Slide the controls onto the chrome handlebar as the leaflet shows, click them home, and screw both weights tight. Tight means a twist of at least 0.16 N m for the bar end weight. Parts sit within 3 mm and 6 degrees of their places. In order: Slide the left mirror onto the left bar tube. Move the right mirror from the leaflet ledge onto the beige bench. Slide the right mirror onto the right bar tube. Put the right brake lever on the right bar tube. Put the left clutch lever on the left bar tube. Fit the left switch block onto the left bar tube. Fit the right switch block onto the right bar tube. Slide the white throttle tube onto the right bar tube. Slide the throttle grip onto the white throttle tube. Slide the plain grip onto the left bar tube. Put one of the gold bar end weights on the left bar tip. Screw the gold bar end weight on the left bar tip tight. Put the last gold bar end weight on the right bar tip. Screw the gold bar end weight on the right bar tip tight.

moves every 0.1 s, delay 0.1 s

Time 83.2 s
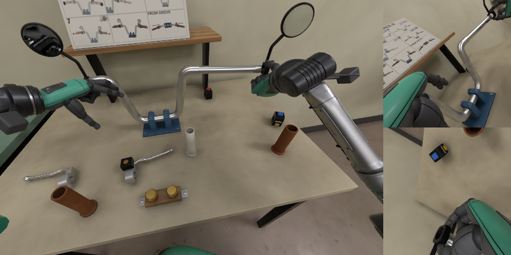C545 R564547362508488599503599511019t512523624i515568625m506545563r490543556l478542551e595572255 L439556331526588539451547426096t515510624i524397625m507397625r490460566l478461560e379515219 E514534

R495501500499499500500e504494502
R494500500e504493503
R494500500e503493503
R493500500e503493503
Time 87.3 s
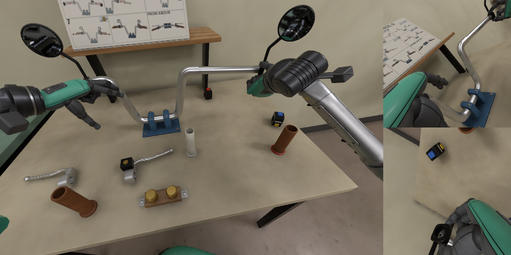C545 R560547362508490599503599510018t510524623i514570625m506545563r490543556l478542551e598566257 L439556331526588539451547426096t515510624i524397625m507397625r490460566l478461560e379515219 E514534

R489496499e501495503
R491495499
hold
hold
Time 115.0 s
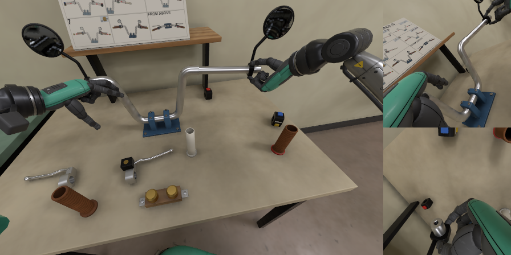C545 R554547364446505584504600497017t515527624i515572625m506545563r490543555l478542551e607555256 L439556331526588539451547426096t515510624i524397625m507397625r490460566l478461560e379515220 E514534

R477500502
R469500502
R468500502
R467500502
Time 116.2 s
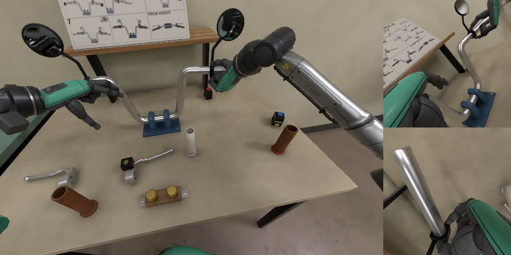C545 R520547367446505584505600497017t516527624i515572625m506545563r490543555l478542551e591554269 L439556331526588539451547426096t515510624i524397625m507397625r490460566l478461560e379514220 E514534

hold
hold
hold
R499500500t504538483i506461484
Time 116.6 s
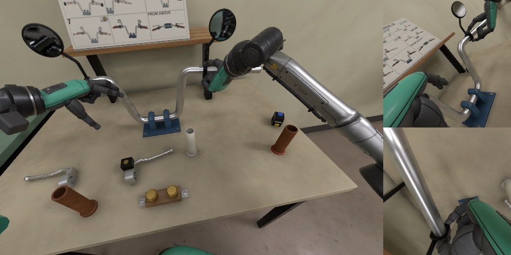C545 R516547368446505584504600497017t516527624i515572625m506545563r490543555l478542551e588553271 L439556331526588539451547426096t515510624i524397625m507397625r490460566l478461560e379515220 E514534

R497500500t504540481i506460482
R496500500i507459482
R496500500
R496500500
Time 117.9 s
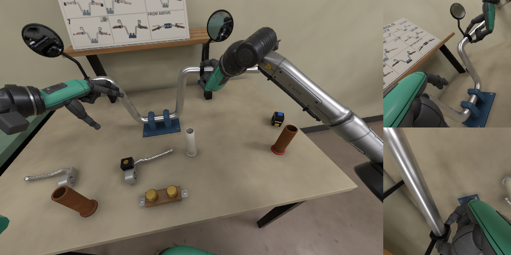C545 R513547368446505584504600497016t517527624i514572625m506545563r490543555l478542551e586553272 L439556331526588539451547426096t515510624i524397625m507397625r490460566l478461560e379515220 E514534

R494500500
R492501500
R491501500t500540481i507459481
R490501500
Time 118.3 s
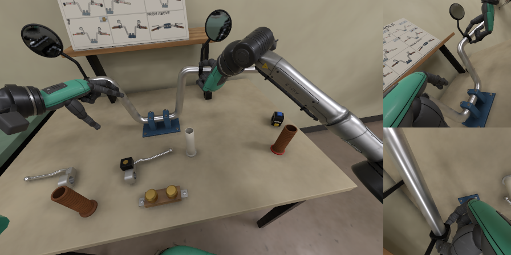C545 R512547368446505584505600497016t517527624i515572625m506545563r490543555l478542551e585553272 L439556331526588539451547426096t515510624i524397625m507397625r490460566l478461560e379515220 E514534

R489500500
R488500500
R487500501
R485500501500498500500
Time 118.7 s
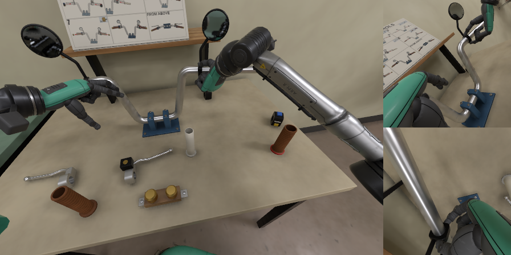C545 R511547368447505585504600497016t517527624i518572625m506545563r490543555l478542551e584553273 L439556331526588539451547426096t515510624i524397625m507397625r490460566l478461560e378515220 E514534

R484500501t503540481
R497500501500500500500
R498501501500499500500
hold
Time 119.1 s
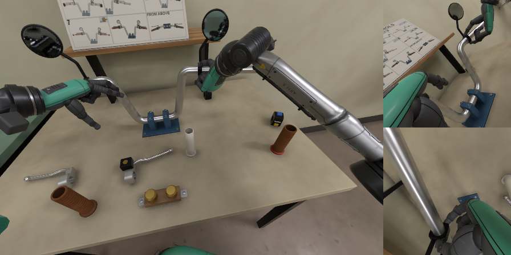C545 R512547368447505585504600497016t517527624i518572625m506545563r490543555l478542551e584553273 L439556331526588539451547426096t515510624i524397625m507397625r490460566l478461560e379515220 E514534

hold
hold
hold
R497501501500498500500
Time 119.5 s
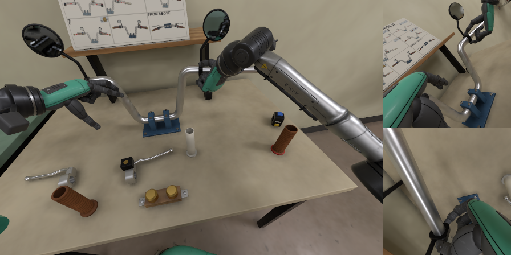C545 R512547368447505584505600497016t517527624i518572625m506545563r490543555l478542551e585553272 L439556331526588539451547426096t515510624i524397625m507397625r490460566l478461560e379515220 E514534

R499501501
R501501501
R502501500
R502501500
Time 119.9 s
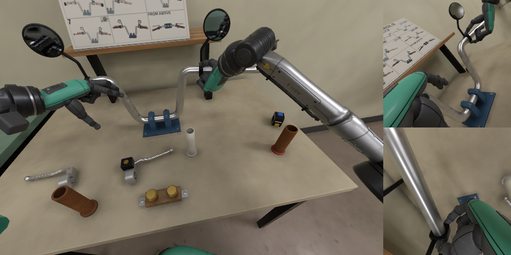C545 R513547368445505583504600497016t517527624i517572625m506545563r490543555l478542551e586553272 L439556331526588539451547426096t515510624i524397625m507397625r490460566l478461560e379515220 E514534

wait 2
Rt502522493i502478494
Rt501500500i500499500
Rt500499500i500501500
Rt500499500i500502500
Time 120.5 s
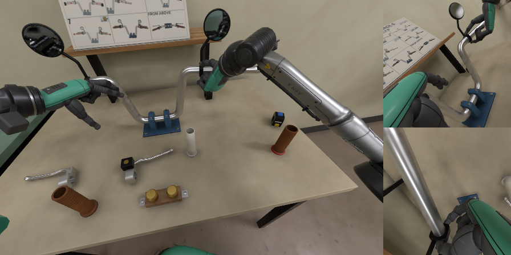C545 R513547368445505583504600497018t517525624i517572625m506545563r490543555l478542551e587553272 L439556331526588539451547426096t515510624i524397625m507397625r490460566l478461560e379515220 E514534

Ri500502500
Rt500499499i500503500
Rt500489499i499509500m500499504r500498504l500498503
Rt500482499i499514500m500498507l500499503
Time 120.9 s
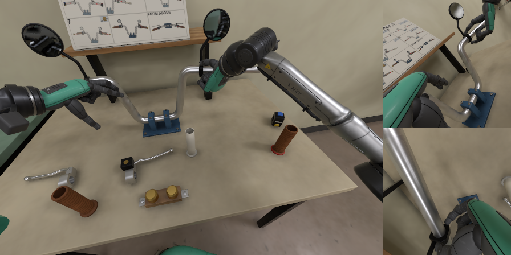C545 R513547368445505583505600497023t516522624i517576625m506545563r490543556l478542551e587553272 L439556331526588539451547426096t515510624i524397625m507397625r490460566l478461560e379515220 E514534

R500499500t499480500i499518500m500498507r500498507l501498506
Rt499486500i499514500m500500506r500500504l501499503
Rt499493501i499507500m500501504r500500504
Ri499500500m500501503r500500502l500500502
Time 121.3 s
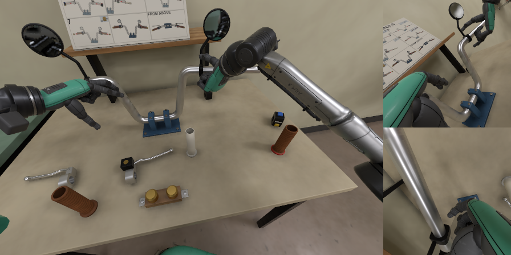C545 R513547368445505583505600497053t515501624i515596625m506543572r490541562l478540556e587553272 L439556331526588539451547426096t515510624i524397625m507397625r490460566l478461560e379515220 E514534

R504499494i500497500r500500502
R512499484t500501500m500500501r500500502
R525498474i500499500l500500502
R537498468r500499501
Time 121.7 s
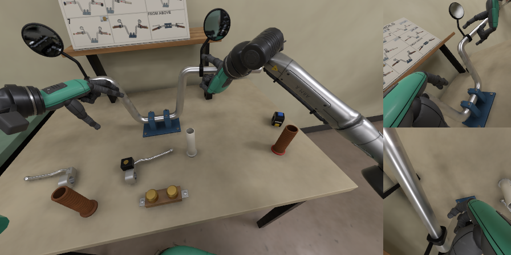C545 R516547363445505583505600497053t515500625i515593625m506543574r490541565l478540558e589554270 L439556331526588539451547426096t515510624i524397625m507397625r490460566l478461560e379515219 E514534

R539500462496500501500r500499501l501500501
R530503456490500504500
R511505456484500506500
R489507462479499507500
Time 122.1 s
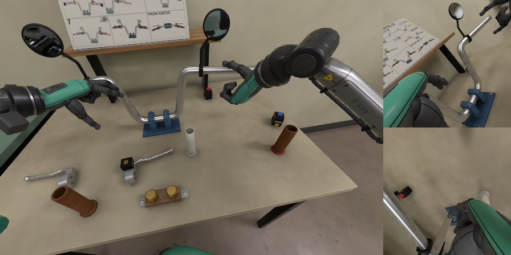C545 R529547347445510583501599488053t515501624i515593625m506543574r490540566l479540559e603556259 L439556331526588539451547426096t515510624i524397625m507397625r490460566l478461560e379515220 E514534

R473508470476499508500
R466507475475500508500
R467507478474500507500
R469506479474500506500
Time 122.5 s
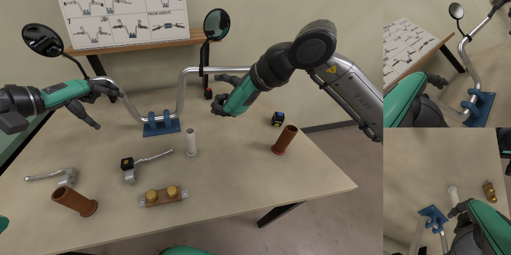C545 R519551335443530576490590457053t515501624i515593625m506543574r490540566l479540559e600556261 L439556331526588539451547426096t515510624i524397625m507397625r490460566l478461560e379515220 E514534

R472507479475500505500
R475507479476500504500
R480507482479500503500
R485506485484500502500
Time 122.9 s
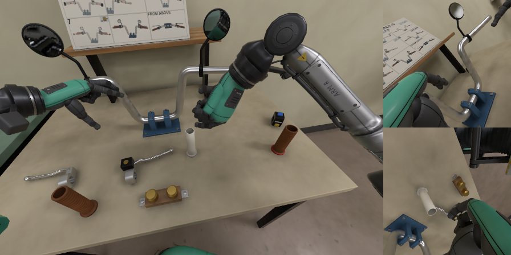C545 R508555326440551562484568429053t515501624i515593625m506543574r490540566l479540559e591556268 L439556331526588539451547426096t515510624i524397625m507397625r490460566l478461560e379515220 E514534

R490505490490500501500
hold
hold
hold
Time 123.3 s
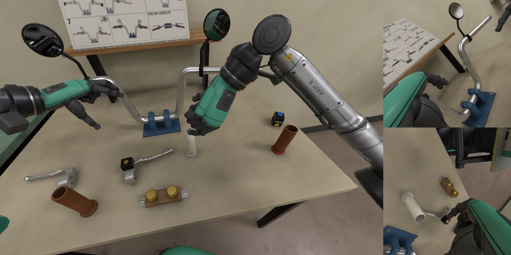C545 R504557322440557556483559421053t515501624i515593625m506543574r490540566l479540559e587556270 L439556331526588539451547426096t515510624i524397625m507397625r490460566l478461560e379515220 E514534

hold
hold
R501499499
hold
hold
R500500500
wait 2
B502499508
B505497523
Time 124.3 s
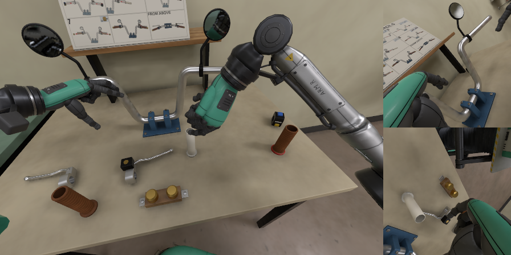C545 R504557322440557556483559421053t515501624i515593625m506543574r490540566l479540559e588556270 L439556331526588539451547426096t515510624i524397625m507397625r490460566l478461560e379515220 E514534

B508495540
B510493554
B513492565
B514491571
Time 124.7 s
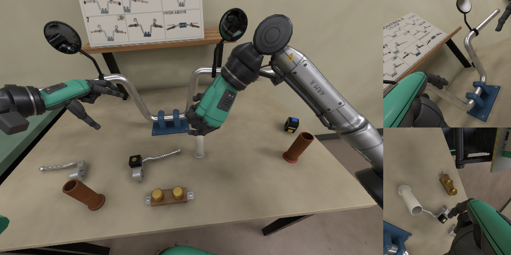C545 R504557322440557556483559421053t515501624i515593625m506543574r490540566l479540559e588556270 L439556331526588539451547426096t515510624i524397625m507397625r490460566l478461560e379515220 E514534

B515491572
B514492569
B512493562
B509494550
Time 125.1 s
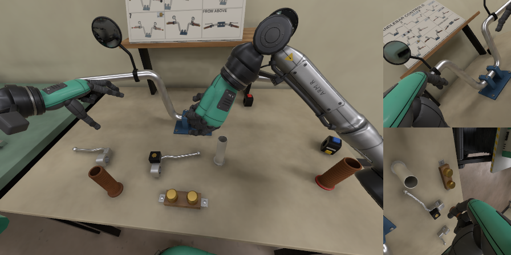C545 R504557322440557556483559421053t515501624i515593625m506543574r490540566l479540559e588556270 L439556331526588539451547426096t515510624i524397625m507397625r490460566l478461560e379515220 E514534

B507495535
B504498518
hold
hold
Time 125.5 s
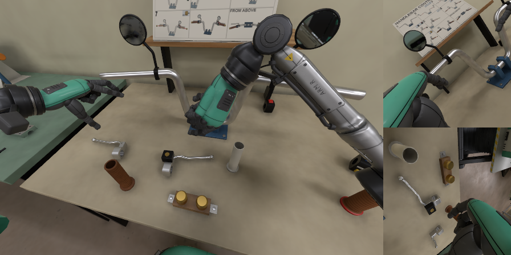C545 R504557322440557556483559421053t515501624i515593625m506543574r490540566l479540559e588556270 L439556331526588539451547426096t515510624i524397625m507397625r490460566l478461560e379515220 E514534

hold
hold
hold
hold
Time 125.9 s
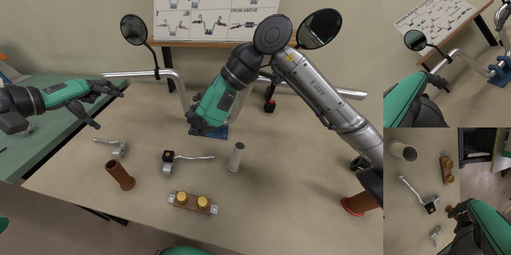C545 R504557322440557556483559421053t515501624i515593625m506543574r490540566l479540559e588556270 L439556331526588539451547426096t515510624i524397625m507397625r490460566l478461560e379515220 E514534

hold
R495502494495500500500
R491506488490500501500
R486511481484500501500
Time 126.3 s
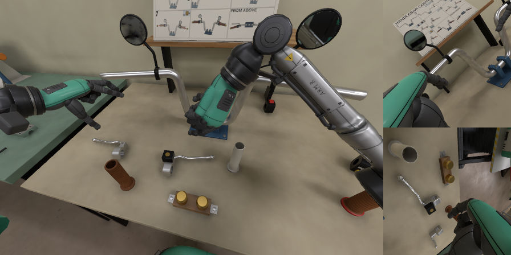C545 R504557321440558555483557420053t515501624i515593625m506543574r490540566l479540559e587556270 L439556331526588539451547426096t515510624i524397625m507397625r490460566l478461560e379515220 E514534

R483517476481499501500
R479527475478499500500e489510501
R477536477478499500500e491507500
R479541488481499499500e493502502
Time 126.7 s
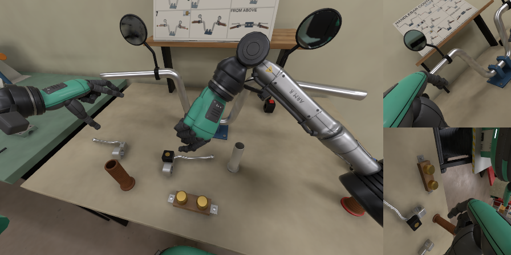C545 R497565312438569538483535408053t515501624i515593625m506543574r490540566l479540559e583560271 L439556331526588539451547426096t515510624i524397625m507397625r490460566l478461560e379515220 E514534

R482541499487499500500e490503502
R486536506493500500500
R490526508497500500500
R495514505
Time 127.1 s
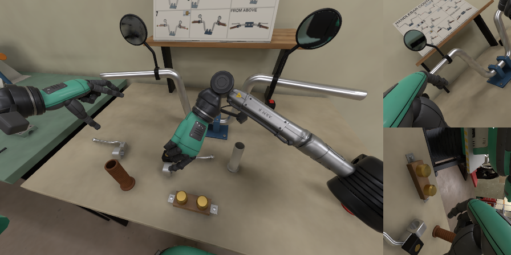C545 R489583310439576522483515403053t515501624i515593625m506543574r490540566l479540559e578562271 L439556331526588539451547426096t515510624i524397625m507397625r490460566l478461560e379514220 E514534

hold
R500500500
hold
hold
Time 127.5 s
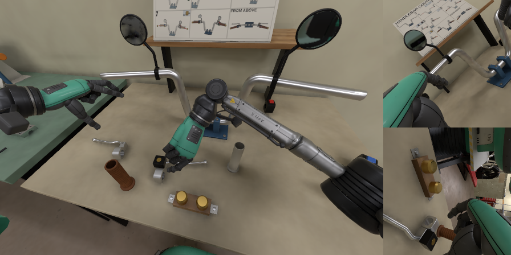C545 R488585311439576522484515403053t515501624i515593625m506543574r490540566l479540559e577563271 L439556331526588539451547426096t515510624i524397625m507397625r490460566l478461560e379515220 E514534

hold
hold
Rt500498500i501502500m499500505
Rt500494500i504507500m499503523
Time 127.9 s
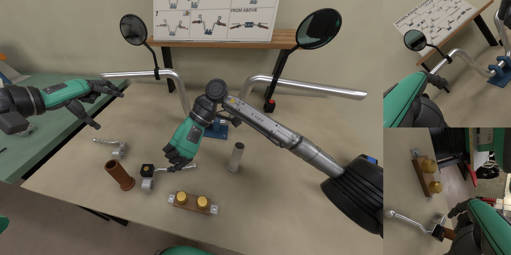C545 R488585311439576522483515403053t515501624i515593625m506543574r490540566l479540559e577563271 L439556331526588539451547426096t515510624i524397625m507397625r490460566l478461560e379515220 E514534

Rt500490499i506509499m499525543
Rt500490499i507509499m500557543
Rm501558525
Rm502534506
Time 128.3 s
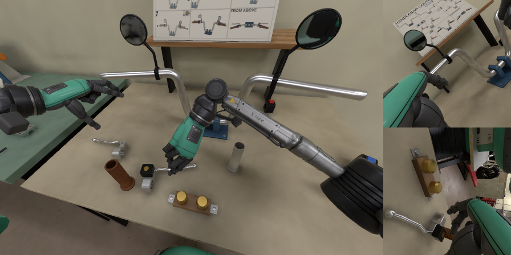C545 R488585311439576522483515403080t515491624i521603625m505568619r490540566l479540559e577563271 L439556331526588539451547426096t515510624i524397625m507397625r490460566l478461560e379515220 E514534

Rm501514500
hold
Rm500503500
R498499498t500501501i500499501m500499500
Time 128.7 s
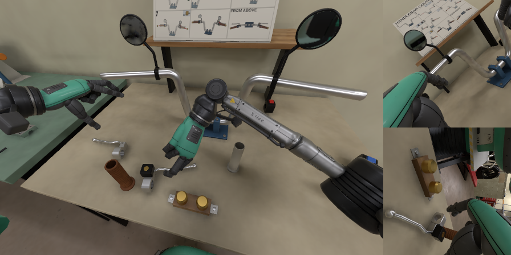C545 R488585311439576522483515403096t515488623i523606624m506606626r490540566l479540559e577563271 L439556331526588539451547426096t515510624i524397625m507397625r490460566l478461560e379515220 E514534

R492498490498497501500
R484496482497494501500
R476492475499493500500
R473491474502493499500
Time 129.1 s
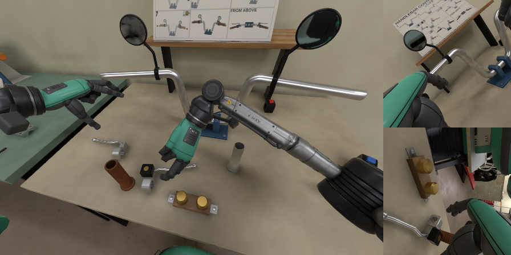C545 R484585307437576518487513402096t515489623i523604625m506605626r490540566l479540559e575563272 L439556331526588539451547426096t515510624i524397625m507397625r490460566l478461560e379515220 E514534

R474500480502494500500
R480509489501497500500
R489508496
R496503499
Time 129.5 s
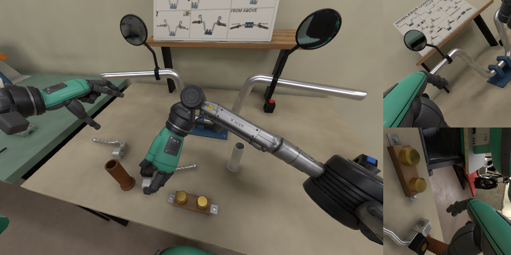C545 R474585299437576515495515401096t515489623i523604625m506605626r490540566l479540559e569563273 L439556331526588539451547426096t515510624i524397625m507397625r490460566l478461560e379515220 E514534

hold
hold
R496511502t500501501i500499501m500498500
R491523504
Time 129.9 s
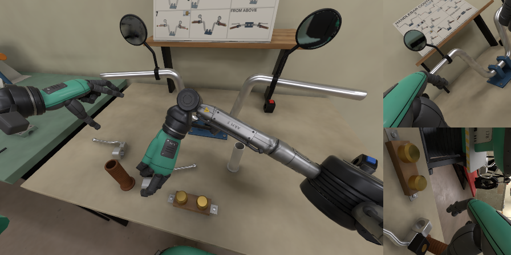C545 R473586299437576515495515401096t515490623i523604625m506605626r490540566l479540559e568563273 L439556331526588539451547426096t515510624i524397625m507397625r490460566l478461560e379515220 E514534

R488531504501501500500
R487532504
R489528504
R491521503500501500500
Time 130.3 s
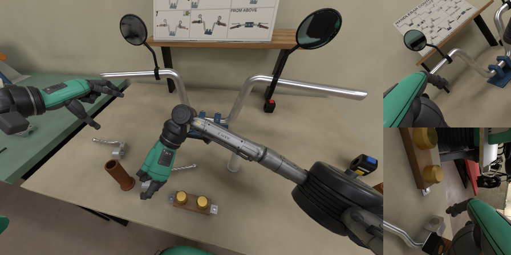C545 R468598301437576516494515401096t515491624i523601626m506603626r490540566l479540559e565566272 L439556331526588539451547426096t515510624i524397625m507397625r490460566l478461560e379515220 E514534

R496512502
Re501498501
hold
hold
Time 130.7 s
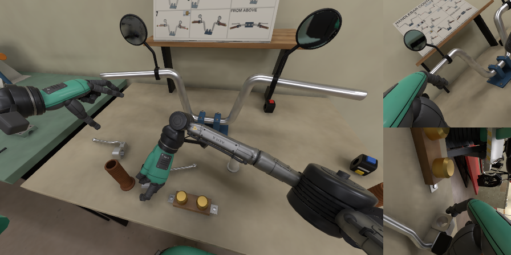C545 R467603302437576516493515401096t515491624i523601626m506603626r490540566l479540559e563567272 L439556331526588539451547426096t515510624i524397625m507397625r490460566l478461560e379515220 E514534

R500500499t500504501i501500500m500498500
Rt500507501i501498500m500496500
hold
Rt500504500i500500499m500496500
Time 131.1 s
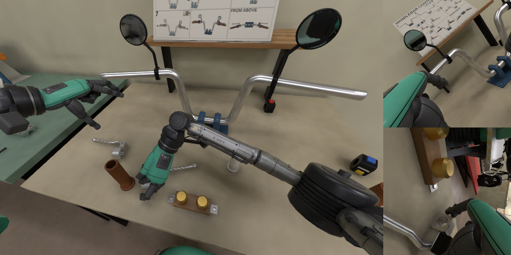C545 R467603301437576516493515401088t515496625i524598627m506600626r490540566l479540559e563567272 L439556331526588539451547426096t515510624i524397625m507397625r490460566l478461560e379515220 E514534

Rt500503499i500507498m500496499
Rt500503500m500496500
Rt500504500m500495500
Rt500505500m500495500
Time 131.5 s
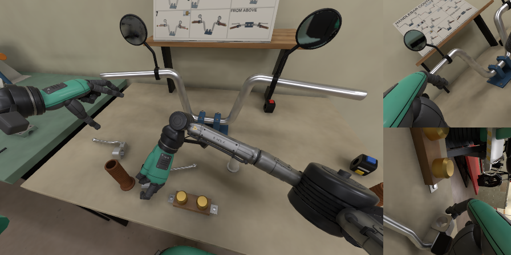C545 R467603301437576516493515401084t515500624i524602626m506596625r490540566l479540559e563567272 L439556331526588539451547426096t515510624i524397625m507397625r490460566l478461560e379515220 E514534

Rm500495500
Rt500499500m500495500
Rt500505500i500499500m500498500
Rt500519500i500492502m500492499r500500498l500500498
Rt501533497i499487503m500486498r500500497
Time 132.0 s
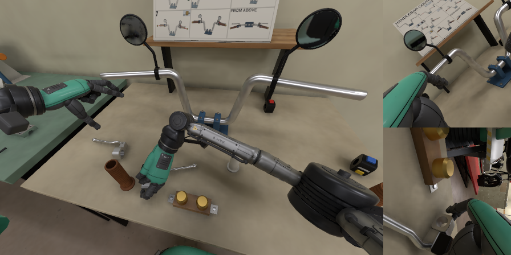C545 R467603301437576516493515401080t515502624i524602626m506591625r490540566l479540559e563567272 L439556331526588539451547426096t515510624i524397625m507397625r490460566l478461560e379515220 E514534

Rt501534496i499488502m500482498r500500497l500500497
Rt502534495i499489501m500481497r500500497
Rr500500497l501501498
Rt501534495r500500497l501501498
Rr500500497l500501498
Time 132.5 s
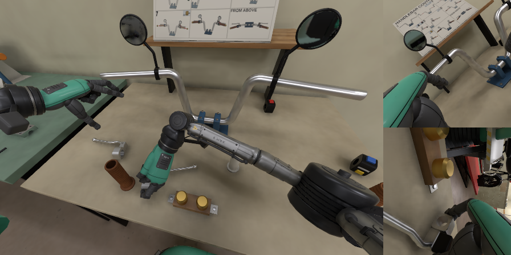C545 R467603301437576516493515401073t516505624i524596627m506591625r490540561l479540555e563567272 L439556331526588539451547426096t515510624i524397625m507397625r490460566l478461560e379515220 E514534

hold
Rr500501497l500500498
hold
R499500500l500501498
hold
Rr499501499l500501499
hold
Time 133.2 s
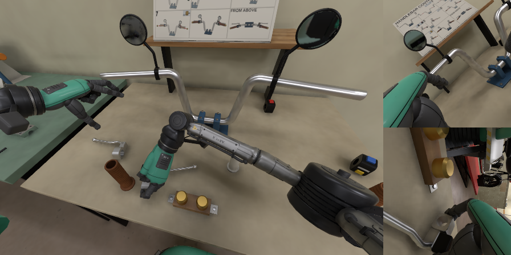C545 R466603301437576516493515401073t516505624i524596627m506591625r490541557l478542551e562567272 L439556331526588539451547426096t515510624i524397625m507397625r490460566l478461560e379515220 E514534

hold
R499485500r500502499e504487507
R501469500501501499500e506478511
R506452499501502496500e508472513
R516445498501504492500
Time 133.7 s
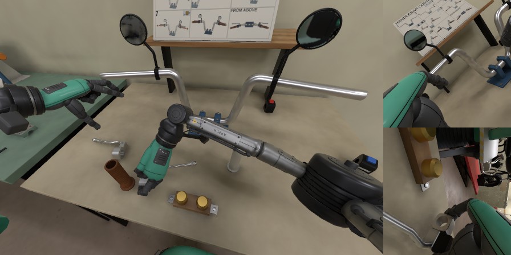C545 R467595301438577517493516402073t516505624i524596627m506591625r490543556l478542551e564563274 L439556331526588539451547426096t515510624i524397625m507397625r490460566l478461560e379515219 E514534

R531447496501506488500
R546457493501508486500
R557469491501510485500
R562477491501511485500
